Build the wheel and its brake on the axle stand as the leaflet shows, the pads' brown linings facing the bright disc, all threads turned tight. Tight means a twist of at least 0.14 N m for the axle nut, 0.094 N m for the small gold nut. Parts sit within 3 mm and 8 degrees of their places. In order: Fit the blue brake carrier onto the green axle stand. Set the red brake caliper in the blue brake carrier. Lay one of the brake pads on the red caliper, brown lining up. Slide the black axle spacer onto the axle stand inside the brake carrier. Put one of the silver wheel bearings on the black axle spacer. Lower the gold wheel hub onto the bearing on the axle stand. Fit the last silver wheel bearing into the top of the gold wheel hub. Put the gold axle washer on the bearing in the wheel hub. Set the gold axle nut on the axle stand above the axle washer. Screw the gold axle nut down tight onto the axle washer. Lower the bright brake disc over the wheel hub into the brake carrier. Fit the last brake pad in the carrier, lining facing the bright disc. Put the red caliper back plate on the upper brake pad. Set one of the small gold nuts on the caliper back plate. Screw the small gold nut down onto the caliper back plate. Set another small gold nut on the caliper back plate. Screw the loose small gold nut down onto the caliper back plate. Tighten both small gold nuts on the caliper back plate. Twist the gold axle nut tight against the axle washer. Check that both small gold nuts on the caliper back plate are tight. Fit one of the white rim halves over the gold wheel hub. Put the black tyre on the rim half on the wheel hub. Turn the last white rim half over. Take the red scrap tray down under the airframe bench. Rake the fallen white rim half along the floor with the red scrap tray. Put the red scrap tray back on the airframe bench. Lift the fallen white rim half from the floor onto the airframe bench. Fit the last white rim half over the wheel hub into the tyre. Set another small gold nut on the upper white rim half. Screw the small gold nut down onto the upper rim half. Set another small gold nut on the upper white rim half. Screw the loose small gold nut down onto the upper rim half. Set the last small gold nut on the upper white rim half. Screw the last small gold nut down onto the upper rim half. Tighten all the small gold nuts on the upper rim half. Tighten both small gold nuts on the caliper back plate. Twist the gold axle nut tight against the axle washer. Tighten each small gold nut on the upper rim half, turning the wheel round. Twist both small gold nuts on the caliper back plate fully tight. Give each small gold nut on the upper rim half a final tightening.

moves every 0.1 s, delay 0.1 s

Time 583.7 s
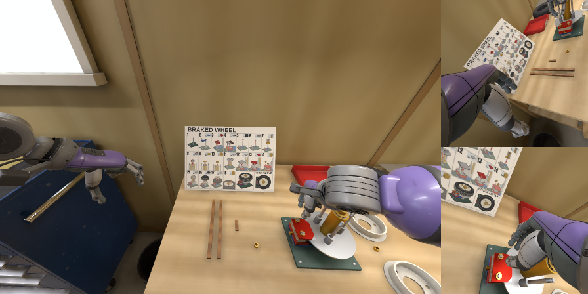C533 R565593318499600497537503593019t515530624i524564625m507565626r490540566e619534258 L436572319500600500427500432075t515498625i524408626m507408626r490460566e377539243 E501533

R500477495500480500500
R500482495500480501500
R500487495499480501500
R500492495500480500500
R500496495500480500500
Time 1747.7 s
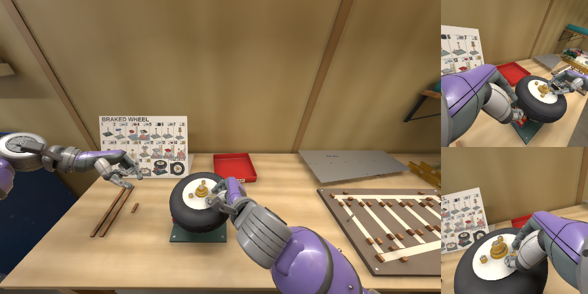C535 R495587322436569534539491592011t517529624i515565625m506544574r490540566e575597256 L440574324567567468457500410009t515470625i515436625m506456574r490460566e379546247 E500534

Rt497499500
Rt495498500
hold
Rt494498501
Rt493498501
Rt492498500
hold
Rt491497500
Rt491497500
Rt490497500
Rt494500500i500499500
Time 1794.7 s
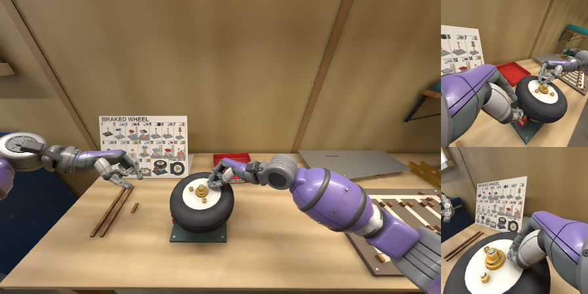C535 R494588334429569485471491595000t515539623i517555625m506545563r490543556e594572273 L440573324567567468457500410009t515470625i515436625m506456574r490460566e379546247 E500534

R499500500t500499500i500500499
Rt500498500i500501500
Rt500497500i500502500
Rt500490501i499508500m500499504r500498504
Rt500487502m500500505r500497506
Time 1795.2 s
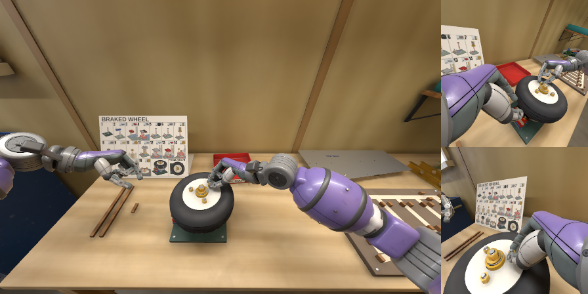C535 R494587334429569485471491595000t515537623i516558626m506545563r490543556e594571273 L440573324567567468457500410009t515470625i515436625m506456574r490460566e379546247 E500534

Rt500486502i499506500m500500506r500497507
Rt498489501m500501504r500499505
Rt498491501m500500502r500500504
R500500500500496499500t497493501m500500502
R500499501500492499500t497495501m500500502
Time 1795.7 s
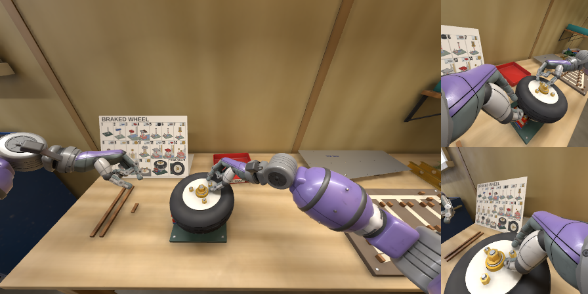C535 R494587334429569485471491595016t517524624i515566626m506545569r490540564e594571273 L440573324567567468457500410009t515470625i515436625m506456574r490460566e379546247 E500534

R500499501500489500500t496497500m500500502
R500500501500487500500t496500500m500500502
R500500502500486500500t497501500
R499501502500487500500t497502500m500500502
R499500501500492500500t497503500e496497506
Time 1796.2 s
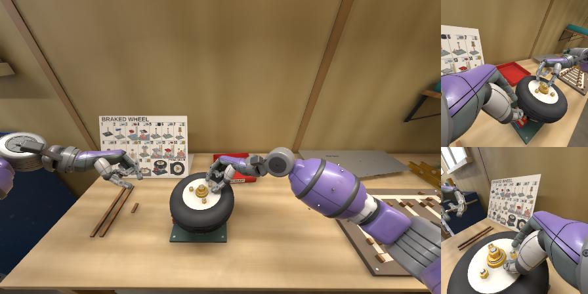C535 R494587334434569471452492588019t516521625i515566626m506545572r490540566e592568277 L440573324567567468457500410009t515470625i515436625m506456574r490460566e379546247 E500534

Rm500499501
Rt497504499m500499501
hold
Rt498503499
R500503500
R500504500
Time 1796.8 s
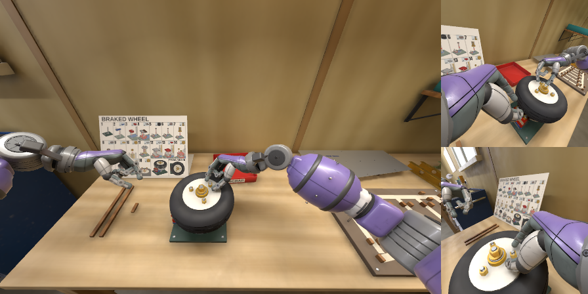C535 R494586334436569466446492584014t514526624i515566626m506544574r490540566e591567279 L440573324567567468457500410009t515470625i515436625m506456574r490460566e379546247 E500534

R500505500t499501500
R500506500
R499506500
Rt496500500
hold
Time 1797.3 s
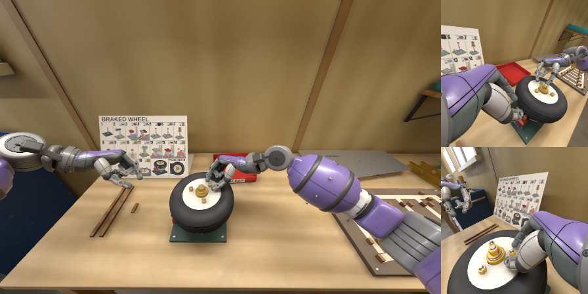C535 R494587334436569466447492584013t518527624i515566626m506544574r490540566e591568279 L440573324567567468457500410009t515470625i515436625m506456574r490460566e379546247 E500534

Rt494499501
Rt493499501
hold
Rt492498500
hold
Rt492497500
Rt491497499
hold
Rt494502500i500497500
Rt497503500i500495500
Rt498504500i500495500
Rt497505500i500494500
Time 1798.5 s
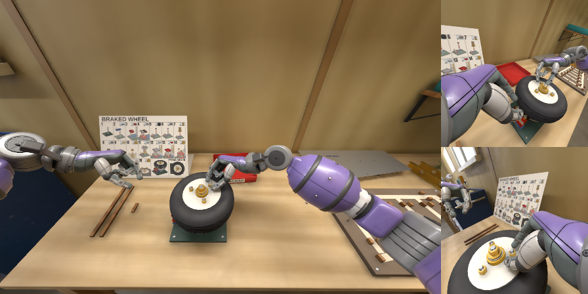C535 R494587334436569466447492584011t517528624i515564626m506544574r490540566e591568279 L440573324567567468457500410009t515470625i515436625m506456574r490460566e379546247 E500534

Rt497504500i501494500
Rt496504500i501494500
Rt496505500i500500499
Rt496505500i500500499
Rt496506499
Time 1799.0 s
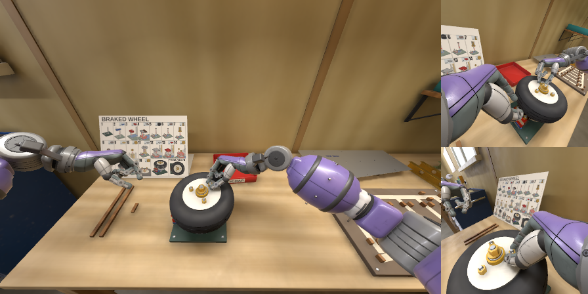C535 R494587334436569466447492584003t519533625i516559626m506544574r490540566e591568279 L440573324567567468457500410009t515470625i515436625m506456574r490460566e379546247 E500534

Rt496504498i501492498
Rt496509497i502486496m500500497r500500498
Rt497513495i503482494r500500497
Rm500500497r500500497
Rt497514495m500500497r500500497
Rm500500497r500500497
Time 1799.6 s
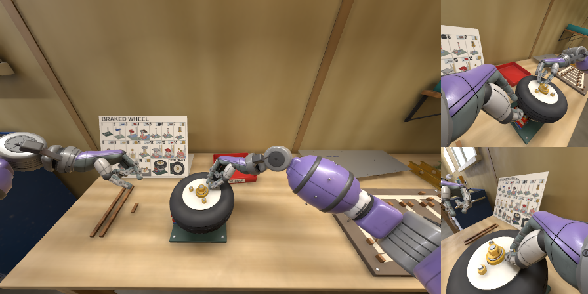C535 R494587334436569466447492584001t519535624i516558626m506544571r490540563e591568279 L440573324567567468457500410009t515470625i515436625m506456574r490460566e379546247 E500534

hold
Rm500500497r500501497
Rt498516494i503482493m500500497
R500503500500502500500t499525490i505473488m500500497r500501498
R500503499500505500500t499526488i504472486m500500497r500501498
R500502498500508500500t499524489i504475487
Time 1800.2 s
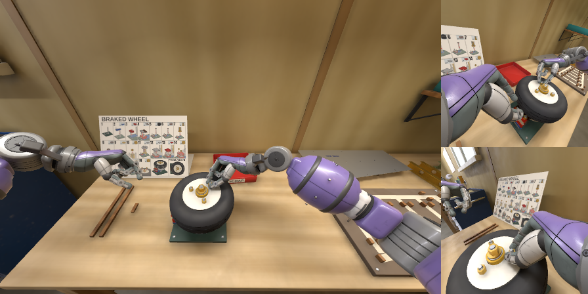C535 R494588334436569467447492585000t519538623i517554625m507544566r490541558e591568278 L440573324567567468457500410009t515470625i515436625m506456574r490460566e379546247 E500534

R500503498500509500500m500501498r500501498
R500503498500511500500
R500503498500512499500
R500503498500513499500
R499503498500514500500
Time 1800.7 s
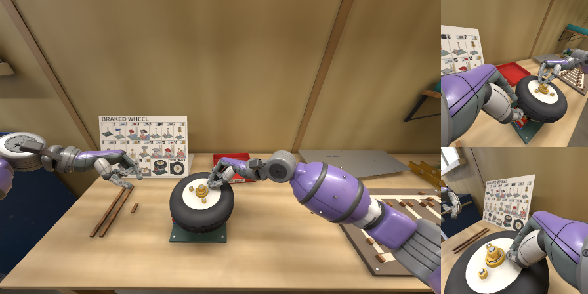C535 R494587334431569479463491592000t518539623i516554625m507545563r490543556e595569275 L440573324567567468457500410009t515470625i515436625m506456574r490460566e379546247 E500534

R499503498500515500500
R499503498500515500500
R499503499500510500500t503522491
Rt502523490i505474487
Rt503523490
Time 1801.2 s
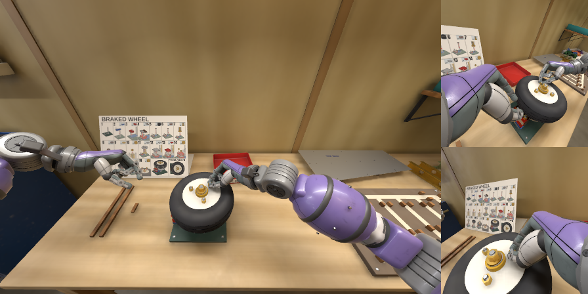C535 R494587334428569495485491598000t515540623i517555625m507545563r490543555e594574271 L440573324567567468457500410009t515470625i515436625m506456574r490460566e379546247 E500534

hold
Rt503517493i504480491
R500501500t501506498i501493497
R500499500t501499500i500501500
Rt501499500i500501500
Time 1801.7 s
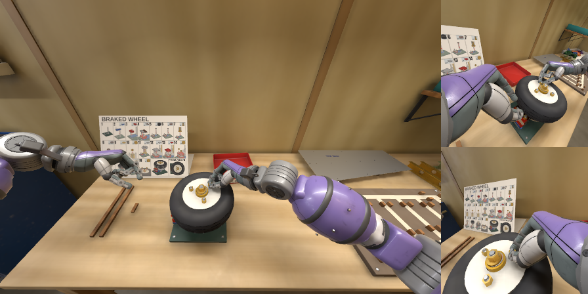C535 R494588334428569495485491599000t514539623i516555625m507545563r490543555e594574271 L440573324567567468457500410009t515470625i515436625m506456574r490460566e379546247 E500534

Rt501498500i500501500
Rt501498500i500501499
Rt501494500i500505499m500500502r500499502
Rt501489501i499508499m500501504r500499505
Rt501488502m500500506r500499506
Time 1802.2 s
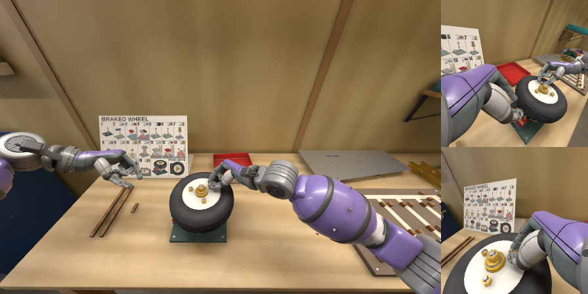C535 R494587334428569495485491599001t514536622i516560625m507545564r490542556e594574271 L440573324567567468457500410009t515470625i515436625m506456574r490460566e379546247 E500534

Rt500489502m500500506r500499506
Rt499491502i500501501r500499505
Rt499499501m500499505r500499504
R498501500500496500500i500499500
R497500501500492500500t499508498i501494498m500499502
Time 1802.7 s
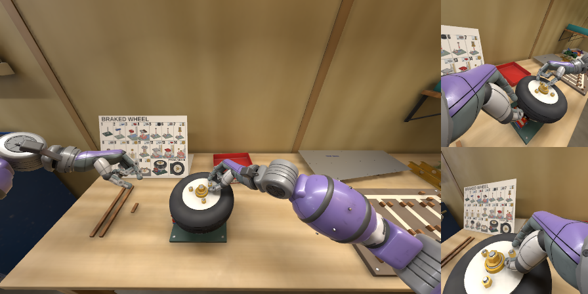C535 R494587334428569495485491599015t517526624i515567626m507545572r490540565e594574271 L440573324567567468457500410009t515470625i515436625m506456574r490460566e379546247 E500534

R496501503500489500500t500518495i502484495m500500497r500500497e501486510
R496500505500487500500t501525491i503478492
R496500506500485500500t502523491i503481492m500500497r500500497
R495500506500483500500t501514496i502491497m500500497r500500497
R495501507500481500500t498501501i500502502m500500497
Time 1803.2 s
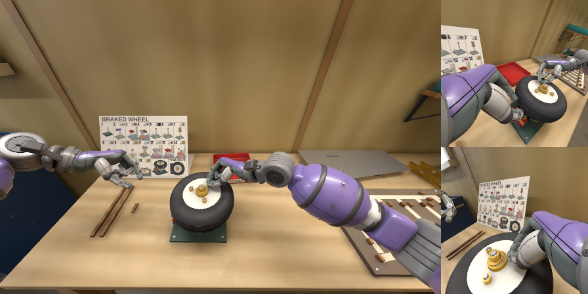C535 R492587334430569481466492594000t518543620i518550620m507544571r490540563e594568276 L440573324567567468457500410009t515470625i515436625m506456574r490460566e379546247 E500534

R495502507500480500500t496495502i499505503m500500497r500500497
R493502506500480500500t495486504i498512504m499500506r500500505
R493502504500480499500t494485504
R495502503500484499500t493485503
R498503501t492487502m500500501
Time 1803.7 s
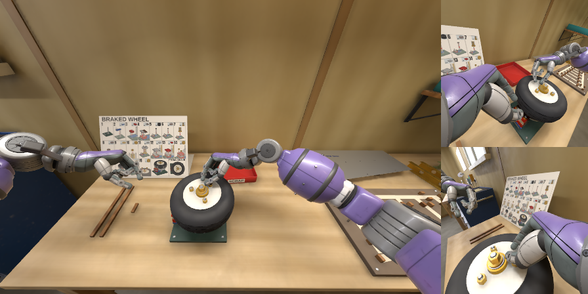C535 R489587336441569458436492576002t519535623i516562625m506544573r490540564e584566285 L440573324567567468457500410009t515470625i515436625m506456574r490460566e379546247 E500534

R500503499500498500500t492488501
Rt491489501
R501504499t491489501
Rt491489501
R500500500500500500500t490489501
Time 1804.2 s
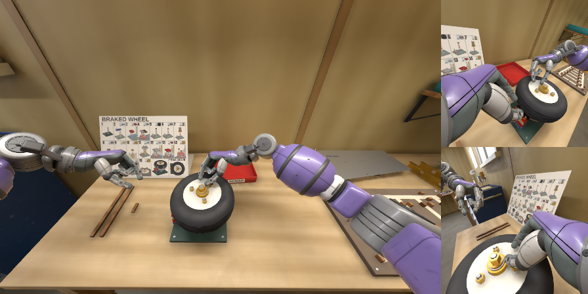C535 R489586337444569454431491572007t518531624i516564626m506544574r490540566e581566286 L440573324567567468457500410009t515470625i515436625m506456574r490460566e379546247 E500534

Rt490489501
Rt490489501
hold
Rt492491501
R503503500
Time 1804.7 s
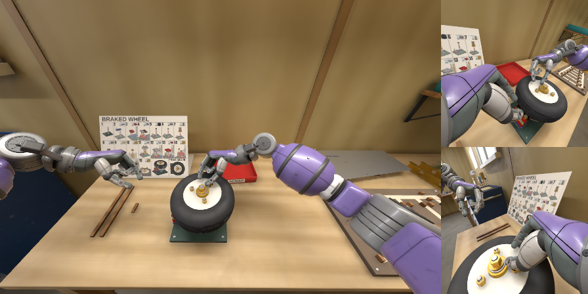C535 R488585337444569454431491572011t514528625i516564626m506544574r490540566e581565287 L440573324567567468457500410009t515470625i515436625m506456574r490460566e380546247 E500534

R506500499499503499500t493493500
R509496499498508498500
R514495498498513498500
R517496498497516497500t495498500
R516497496496518497500t500503500
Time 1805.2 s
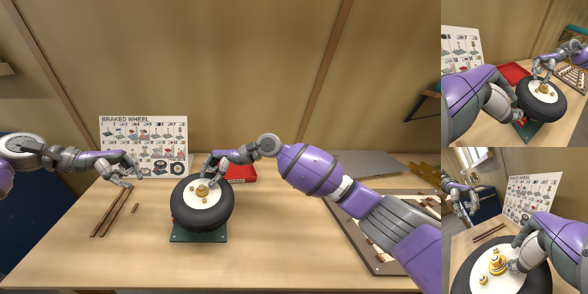C535 R491584336441569459439494579017t510522625i516564626m506544574r490540566e586564284 L440573324567567468457500410009t515470625i515436625m506456574r490460566e379546247 E500534

R514497495497519498500t506507500
R511498491498518499500t507507500
R509500488499518499500
R506501486499519500500e516500485
R505502484499519500500
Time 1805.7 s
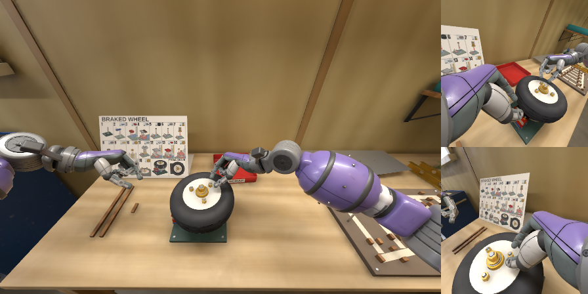C535 R497583333432570477467500594010t514528625i516564626m506544574r490540566e598561277 L440573324567567468457500410009t515470625i515436625m506456574r490460566e379546247 E500534

R502502484500519500500
R500502485500519500500
R497502486500519500500
R496502486500519500500
R493502485501520500500
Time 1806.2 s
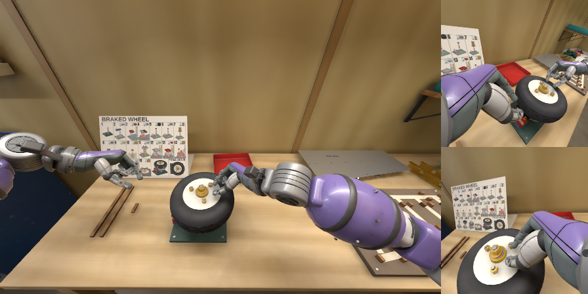C535 R498584326429570500501500600010t515529625i516564626m506544574r490540566e600568271 L440574324567567468457500410009t515470625i515436625m506456574r490460566e379546247 E500534

R492502487502519500500
R490502488503518499500e471522505
R489501489503518498500e466521508
R487500489504519498500e459522508
R487501490505518498500e457521506
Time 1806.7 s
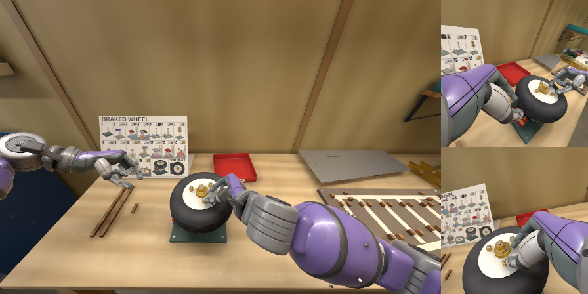C535 R494584320434570527534497594010t515529625i516564626m506544574r490540566e587580271 L440573324567567468457500410009t515470625i515436625m506456574r490460566e379546247 E500534

R490505492504513498500e469514502
R495509496502507499500
R499507499
R500504500
Rt499501499
